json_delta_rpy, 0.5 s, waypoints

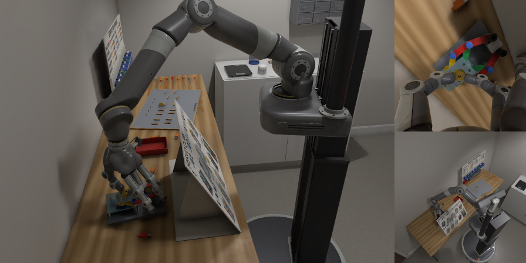R 581 379 937, 3 -1 -100, -93 36 -3, 17, tips 0 -22 158, 30 119 161, 0 18 160, -30 120 161. Base. Camera 222 1142 1611, 14 -86 -50, -99 -14 -4

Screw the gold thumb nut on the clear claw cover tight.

{"arm": {"position": {"x": 0.9, "y": 1.0, "z": -0.2}, "rotation": {"roll": -0.1, "pitch": 0.0, "yaw": -49.5}, "grip": 0.02, "thumb": {"thumb_x": 0.0, "thumb_y": 17.1, "thumb_z": -10.0}, "index": {"index_x": 0.0, "index_y": -15.1, "index_z": 10.2}, "middle": {"middle_x": 0.0, "middle_y": -26.0, "middle_z": -16.0}, "ring": {"ring_x": 0.0, "ring_y": -15.1, "ring_z": 10.2}}, "base": {"forward": 0.1, "left": 0.0, "turn_left": 0.0}}
